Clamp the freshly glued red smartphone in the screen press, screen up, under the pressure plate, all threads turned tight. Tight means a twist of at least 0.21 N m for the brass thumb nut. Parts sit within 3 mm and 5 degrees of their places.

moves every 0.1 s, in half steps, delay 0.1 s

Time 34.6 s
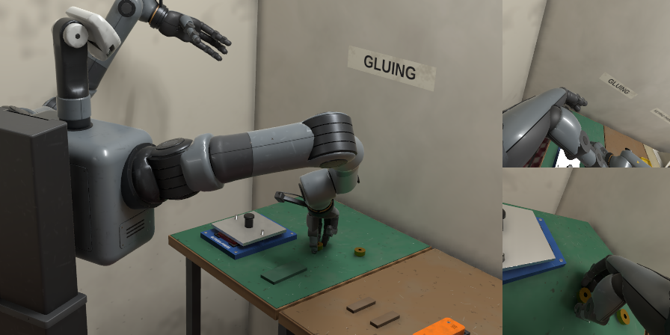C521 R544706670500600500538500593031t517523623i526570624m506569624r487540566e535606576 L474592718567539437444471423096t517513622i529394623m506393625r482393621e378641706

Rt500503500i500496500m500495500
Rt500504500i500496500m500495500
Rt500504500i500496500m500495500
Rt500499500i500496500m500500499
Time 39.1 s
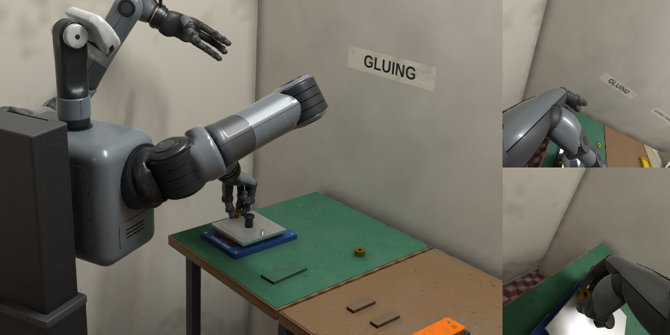C521 R492696695500600501564499576018t517528623i525564624m506561625r487542557e524599616 L474592718567538437444471422096t517513622i529394623m506393625r482393621e378641706

R502498499499550498500
R500498500500530500500
hold
hold
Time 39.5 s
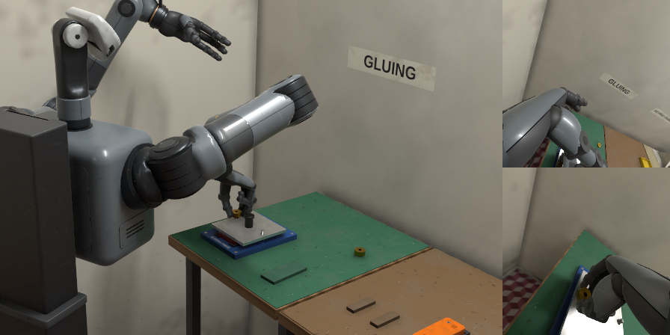C521 R492696695501600500584500554018t517528623i525564624m506561625r487542557e520601623 L474592718567538437444471422096t517513622i529394623m506393625r482393621e378641706

Rt502518495i499490497m500490496r500501500
Rt501506499i500497499m500497499
Rt500499500i500501500m500501500r500499500
R500500497t500499500m500501500r500499500
Rt500499500i500502500m500502500
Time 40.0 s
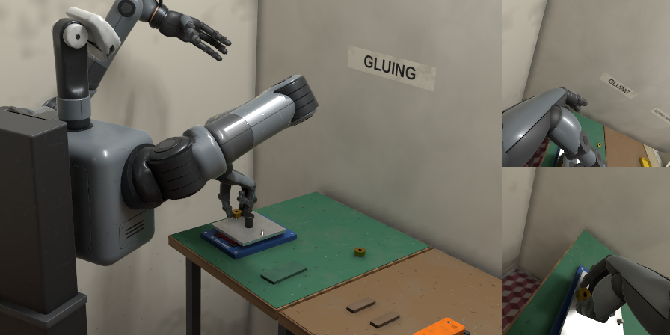C521 R492696695500600500584500554021t517526624i525565624m506563625r487542557e520601623 L474592718567539437444471423096t517513622i529394623m506393625r482393621e378641706

Rt500499500i500502500m500502500
Rt500495500i501506500m500507500r500500502
Rt500490500i501511500m500513500r500499505
Rt500488500i501512500m500514500r500498506
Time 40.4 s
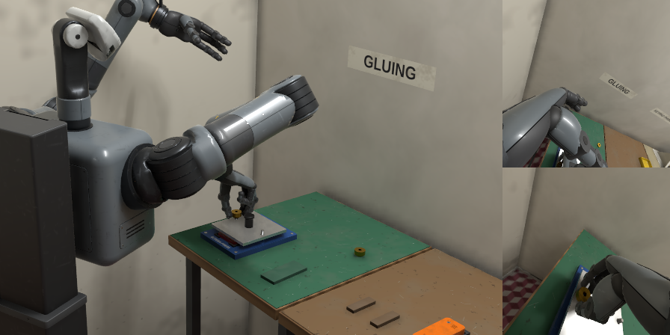C521 R493696694500600500584500554029t517523624i526570625m506568625r487542558e520601623 L474592718567539437444471423096t517513622i529394623m506393625r482393621e378641706

Rt500492500r500499506
Rr500500505
hold
hold
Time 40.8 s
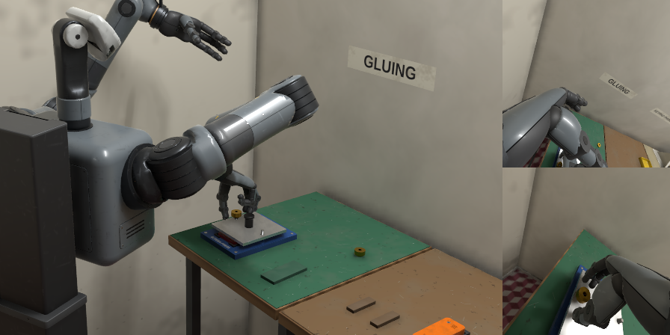C521 R493696694500600500584500554050t517514624i527580624m506579625r487540565e520601623 L474592718567539437444471423096t517513622i529394623m506393625r482393621e378641706

hold
R501498504502498499500
R509496529503488495500
R515494552506480492500
R524496547505484493500
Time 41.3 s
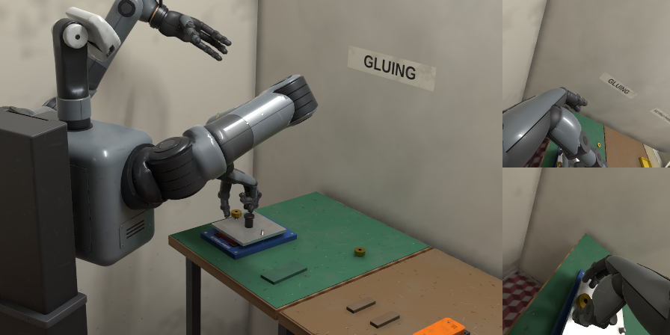C521 R494695699503600502581496559050t517513624i527580624m506580625r487541566e520601623 L474592718567539437444471422096t517513622i529394623m506393625r482393621e378641706

R533498533
R539500509t499505500
R541502489500500500500
R530502470500498500500t496505499
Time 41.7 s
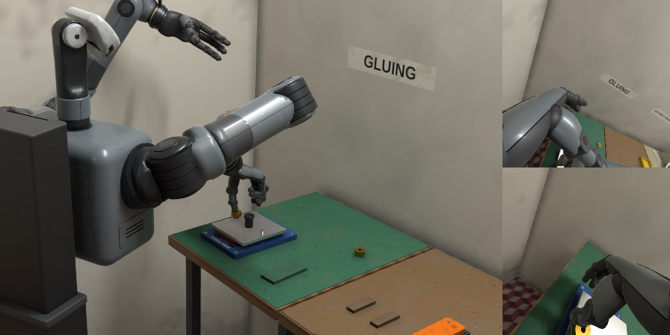C521 R500695705505600504578494563051t521513624i527580624m506580625r487541566e520602624 L473592718567538437444471422096t517513622i529394623m506393625r482393621e378641706

R515502456e514488473
R492502457t495497500e507484481
R470502468
R458502488t498492501
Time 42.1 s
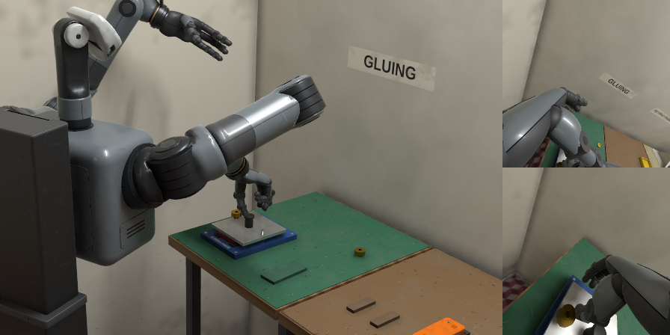C521 R502695697505600504577493563043t515521623i527580624m506580625r487541566e523600618 L474592717567539437444471423096t517513622i529394623m506393625r482393621e378641706

R457502508t501491501
R466502528500498500500t504491501 L497500503
R482500541500498500500t507497500 L495500504
R505500540t507502500
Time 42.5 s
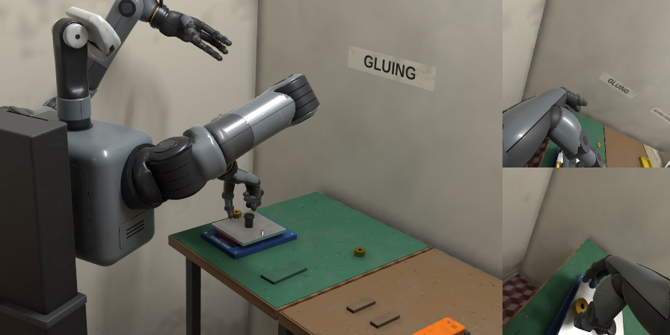C521 R495695700505600504576494564057t512506623i527580624m506580625r487541566e521600622 L474592717567539437444472423096t517513622i529394623m506393625r482393621e378641706

R527500529t506506500
R541502508t503506500 L506500498
R541500486t501506500
R527500470500498500500t498505500
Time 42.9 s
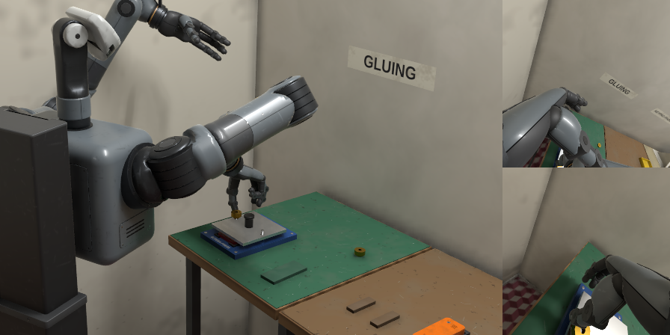C521 R500695705505600504576494564052t522512623i527580624m506580625r487541566e520602624 L473592718567538437444471422096t517513622i529394623m506393625r482393621e378641706

R512502458t495502500
R491502458t494497500 L500500497
R472504466t494493501
R457504486t496489501 L497498500
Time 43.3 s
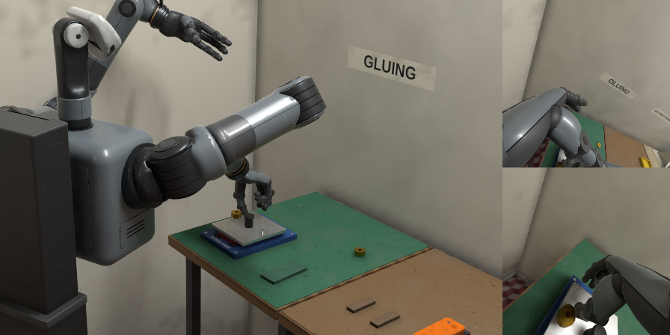C521 R502695698505600504576494565041t517523622i527580624m506580625r487541566e523600618 L474592718567539437444471423096t517513622i529394623m506393625r482393621e378641706

R454502507t499487501
R464500528500498500500t503489501 L494500502
R481498542t506495501 L495502504
R505500540t507501501
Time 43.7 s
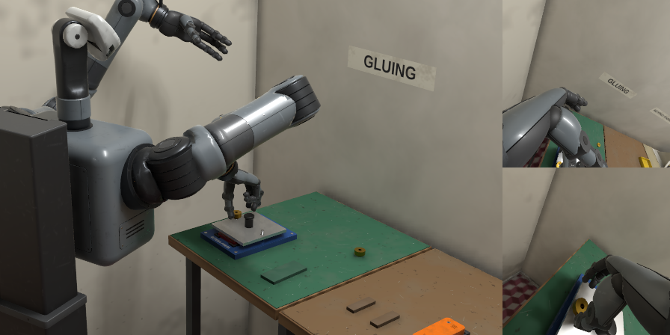C521 R495695700505600504575494566058t512506623i527580624m506580625r487541566e521601622 L474592717567539437443472423096t517513622i529394623m506393625r482393621e378641706

R526500531t505506500
R538502507501498502500t503507500
R539500488t500507500
R528500468t498506500 L502498496
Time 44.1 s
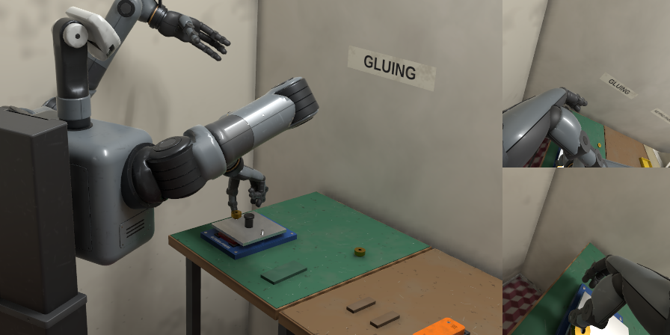C521 R500695705504600504575494566053t523510624i527580624m506580625r487541566e521602623 L473592718567538437444471422096t517513622i529394623m506393625r482393621e378641706

R514502457t495503499 L503498495
R492504457t493498500
R473504465t493493500e497488497
R459504485t495489501
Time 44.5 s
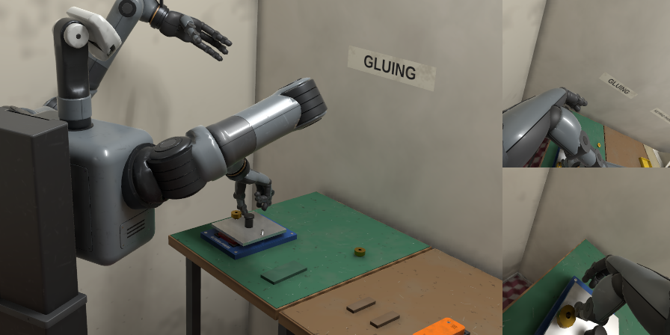C521 R502695698505600505575493566040t517523623i527580624m506580625r487541566e524601618 L474592717567539437444471423096t517513622i529394623m506393625r482393621e378641706

R451502507t499487501 L494500502
R462502527500498500500t503489501
R481500542500498500500t507495500 L494500505
R505500540500498500500t507501500
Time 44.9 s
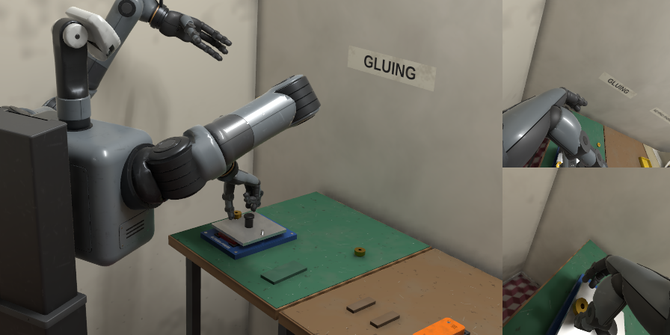C521 R495696700505600504574494567058t512506623i527580624m506580625r487541566e521601622 L474592717567539437443472423096t517513622i529394623m506393625r482393621e378641706

R526500531t506506500
R544500512t503507500 L506500498
R550500497t500508500 L505500496
R533502493t498506500
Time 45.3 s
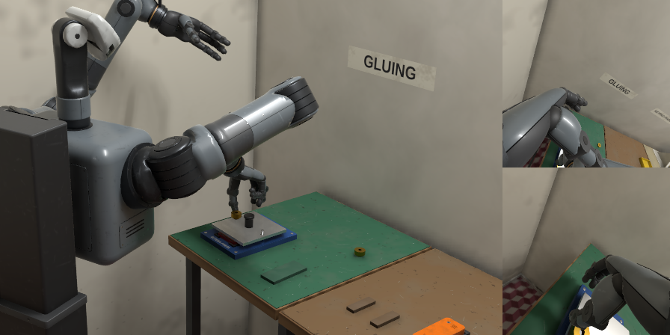C521 R501696706505600504574494567053t521511623i527580624m506580625r487541566e521602623 L473592718567538437444471422096t517513622i529394623m506393625r482393621e378640706

R512500495t497503500
Rt498501500 L500500500
Rt498499500 L497500503
hold
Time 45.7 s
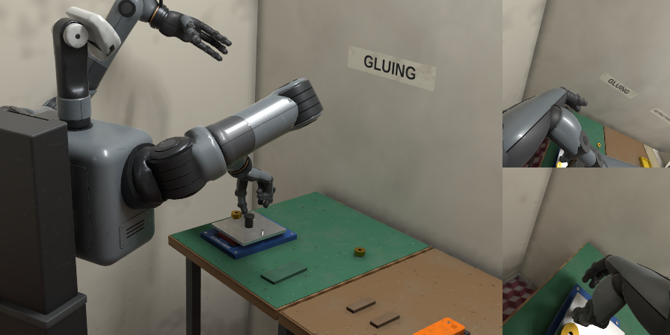C521 R504696705505600504574494567049t517514623i527580624m506580625r487541566e522602621 L474592718567539437444471423096t517513622i529394623m506393625r482393621e378641706

hold
R496500477
R491500458
R482500457
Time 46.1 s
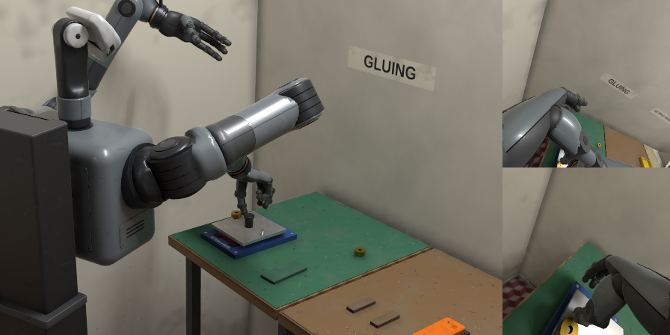C521 R503696702505600504574494567047t517516623i527580624m506580625r487541566e523602620 L474592718567538437444471423096t517513622i529394623m506393625r482393621e378641706

R469500469
R458502488t501492501
R455500509t503491501
R465498530
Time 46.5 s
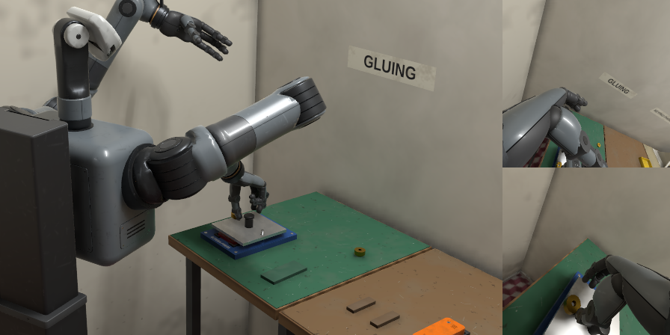C521 R498696696505600504574494567050t512513623i527580624m506580625r487541566e523600618 L474592717567539437444471423096t517513622i529394623m506393625r482393621e378641706

R484500543500500500500t506499500
R509502542t505503500
R529500528t502504500
R538500505t500504500
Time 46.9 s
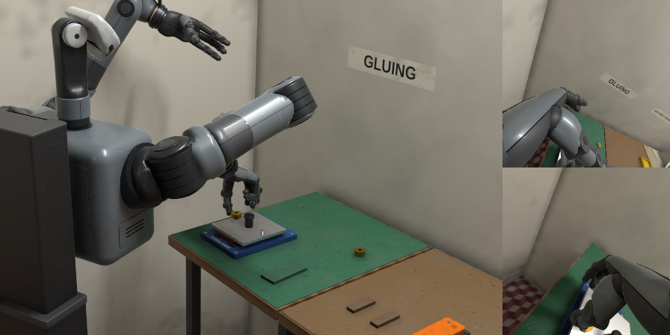C521 R496696705505600504573494568054t519510623i527580624m506580625r487541566e520602624 L473592718567538437444471422096t517513622i529394623m506393625r482393621e378641706

R537500487t498504500
R527500470t495502500 L502498496
R515502459t493499500
R492504457
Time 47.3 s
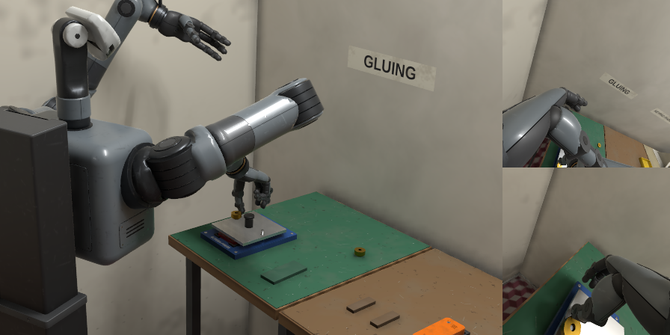C521 R503695702505600504574494567044t520519623i527580624m506580625r487541566e523602620 L474592718567538437444471422096t517513622i529394623m506393625r482393621e378640706

R472504466t495492500e496488498
R457502486t498491500 L494500500
R454500510t500491500 L494500502
R461500531t503493501
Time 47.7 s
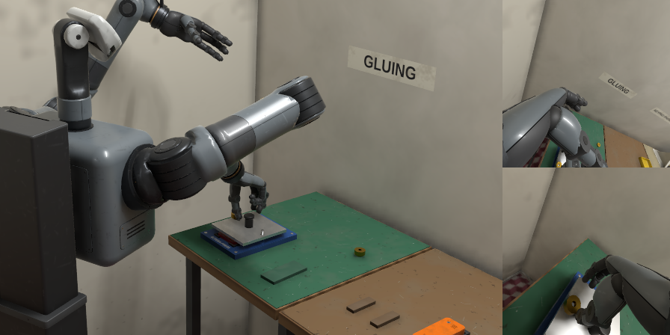C521 R498696697505600504574494567050t511513623i527580624m506580625r487541566e523600618 L474592717567539437444471423096t517513622i529394623m506393625r482393621e378641706

R471498543t505498501 L498500504
R485482531t505503501
R499464508t503504500
R527446485t501504500 L502498496
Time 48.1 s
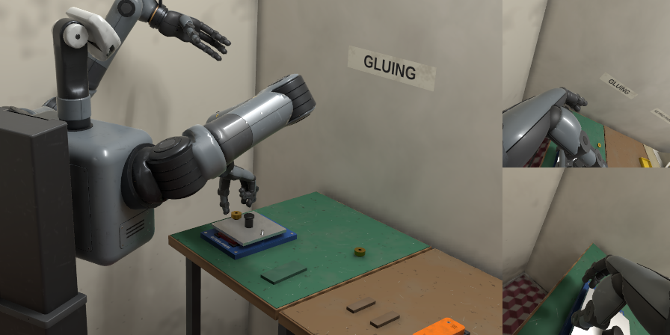C521 R493694704505600504573494568054t516509624i527580624m506580625r487541566e519601625 L473592718567538437444471423096t517513622i529394623m506393625r482393621e378641706

R554442468498500501500
R585460455t500502500 L502500496
R605488445498500504500
R614500443
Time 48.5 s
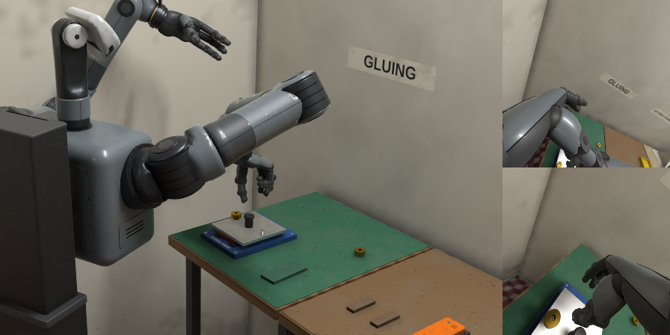C521 R507684696504600503573495568051t517513624i527580624m506580625r487541566e525596612 L473592718567539437444471422096t517513622i529394623m506393625r482393621e378641706

R616502442497498503500e530504402
R613500441e521506407
R613498441498500501500e513510410
R613500441497500503500e508514417
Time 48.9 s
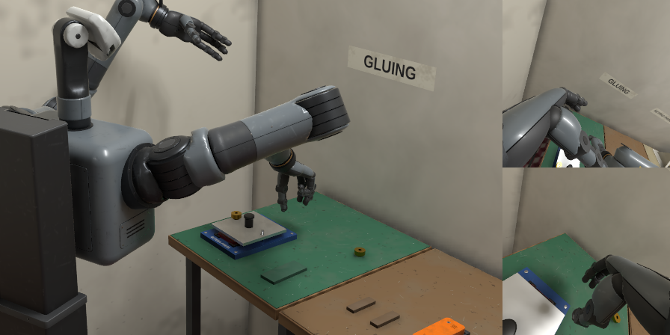C521 R532684683502600502573497568051t517513624i527580624m506580625r487541566e532597590 L474592718567539437444471423096t517513622i529394623m506393625r482393621e378641706

R613500441e504516424
R616502442498500501500e501518433
R611506443498500501500e499516446
R592530454e501514473
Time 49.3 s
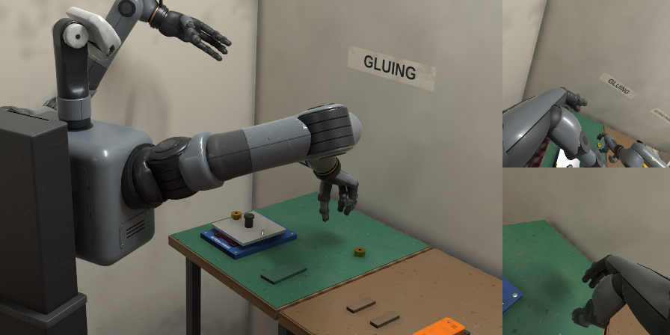C521 R557684670501600500573499569051t517513624i527580624m506580625r487541566e533601573 L474592718567539437444471423096t517513622i529394623m506393625r482393621e378641706

R568556466e504516499
R537558482500498500500
R510544494
R499522498500500500500
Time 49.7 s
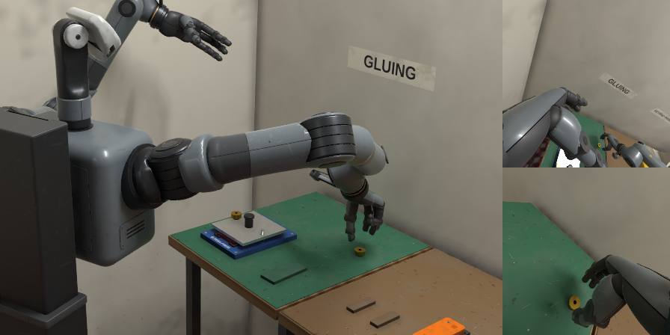C521 R570695664500600500572500569051t517513624i527580624m506580625r487541566e534604571 L474592718567539437444471422096t517513622i529394623m506393625r482393621e378641706

hold
hold
R498500501
Rt500503500i500497500m500496500
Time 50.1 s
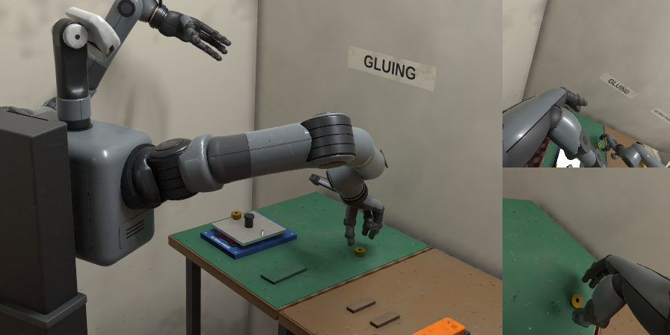C521 R569696664500600500572500569051t517513624i527580624m506580625r487541566e534605572 L474592718567539437444471422096t517513622i529394623m506393625r482393621e378641706

R500512500i500499500m500498499 L500500500
R502522499t501511499i500495500m500494499r500500499
R503530497t500501500i500499500m500499500r500500501
R503532497t500509499i500495500m500495499r500500499
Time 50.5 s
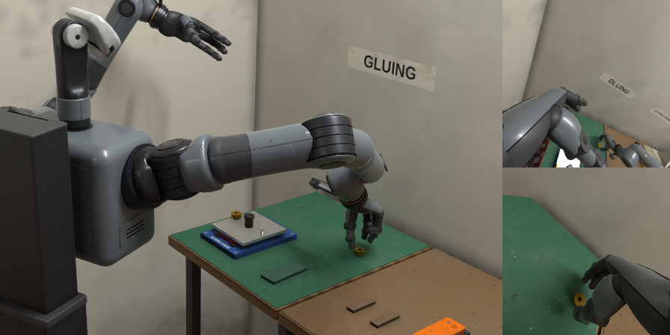C521 R570700664500600500572500569040t517519623i526577625m506575624r487541566e535605573 L474592718567539437444471422096t517513622i529394623m506393625r482393621e378641706

R500528497t499497500i500499500m500501500r500500501
R497518500t500498500
R499508498
R500502500i500501500
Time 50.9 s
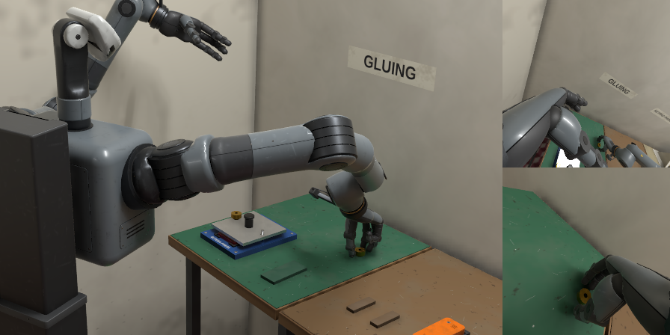C521 R570705664500600500572500569040t517519623i526575625m506575624r487540567e535607575 L474592718567539437444471422096t517513622i529394623m506393625r482393621e378641706

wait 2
Rt500503500i500497500m500498500
Rt500505500i500495500m500496500
Rm500496500
Rt500504500i500495500m500496500
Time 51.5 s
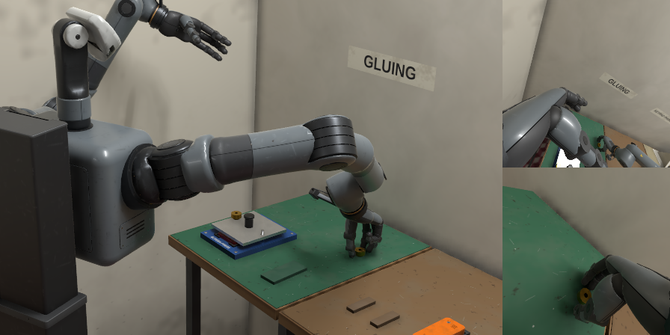C521 R570705664500600500572500569037t517520623i526573625m506574624r487541567e535607575 L474592718567539437444471423096t517513622i529394623m506393625r482393621e378641706

Rt500503500i500495500m500496500
Rt500503500i500495500m500496500
Rt500503500i500495500m500496500
Rt500504500i500495500m500496500
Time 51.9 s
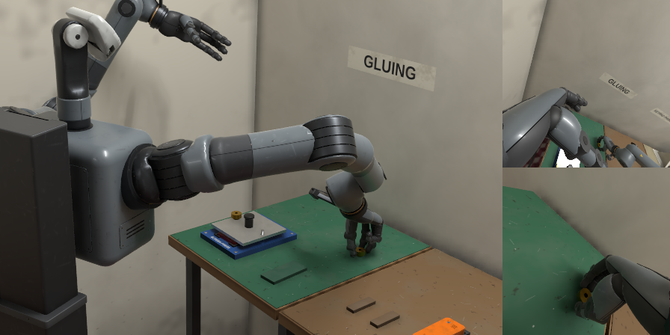C521 R570705664500600500572500569027t517525623i525567625m506569624r487541567e535607575 L474592718567539437444471423096t517513622i529394623m506393625r482393621e378641706

Rt500504500i500495500m500496500
Rt500499500i500495500m500496500
Rt500508498i500496499m500497499r500500499
Rt502519495i499493497m500493497r500500497
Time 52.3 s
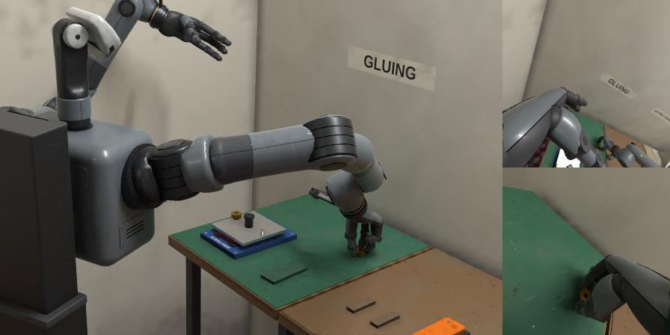C521 R570705664500600500572500569021t517526624i525563625m506565625r487541567e535607575 L474592718567539437444471423096t517513622i529394623m506393625r482393621e378641706

R500498500t503527491i499490496m500490496
R500484500i499489496m500490495r500500497
R500462500t502525491i499487496m500488495r500500497
R496432501t502524492m500487495r500500497
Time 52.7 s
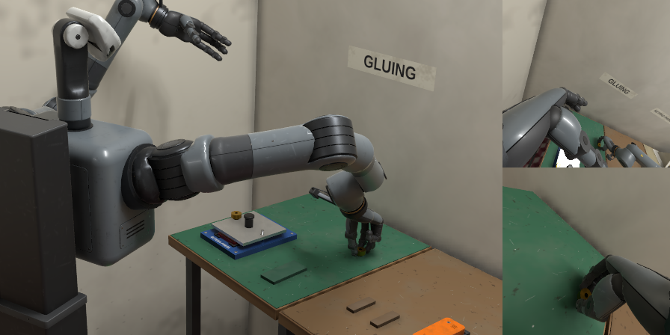C521 R570704664500600500572500569018t517529623i525562624m506565624r487541564e535607575 L474592718567539437444471423096t517513622i529394623m506393625r482393621e378641706

R484410503500498500500r500500497
R450420509500488500500
R412446514500478500500r500501497
R391472516498474501500e493486485
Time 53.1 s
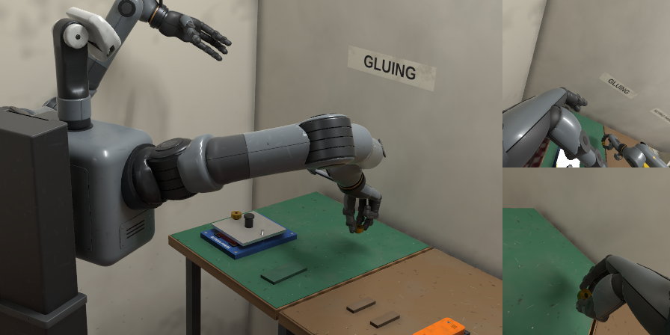C521 R565688664500600500570500572018t517529623i525562625m506565624r487541560e533603567 L474592718567539437444471423096t517513622i529394623m506393625r482393621e378641706

R381490520498470501500e497488500
R378500519500468500500r500501498e499492508
R379502518501468502500e500492513
R379500518500468503500
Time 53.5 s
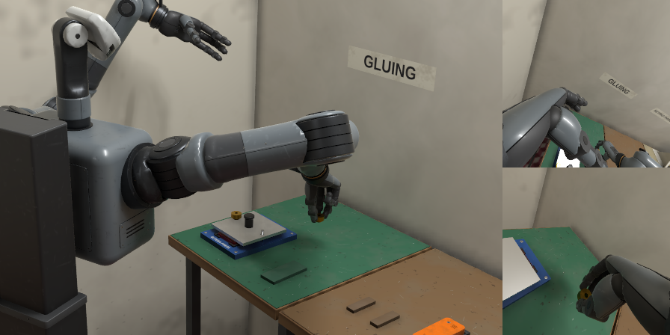C521 R540684668501600500552500585018t517529623i525562625m506565624r487542558e532601566 L474592718567539437444471423096t517513622i529394623m506393625r482393621e378641706

R381504517498470501500
R398518516500476500500
R424532512500482500500
R455532506
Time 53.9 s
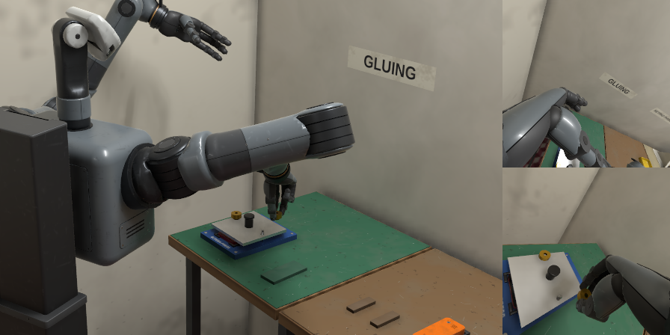C521 R515686672501600500533500594018t517529623i525562625m506565624r486542556e533600573 L474592718567539437444471423096t517513622i529394623m506393625r482393621e378641706

R483528501500496503500
R496516498
hold
hold
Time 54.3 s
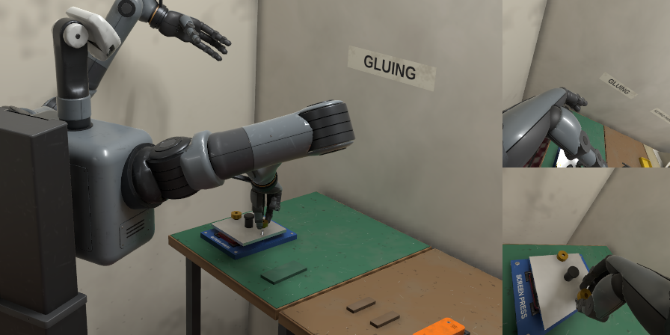C521 R509692673500600500528500596018t517529623i525562625m506565624r486542556e534601578 L474592718567539437444471422096t517513622i529394623m506393625r482393621e378641706

hold
R501500502
R501502502500500497500
R501504502
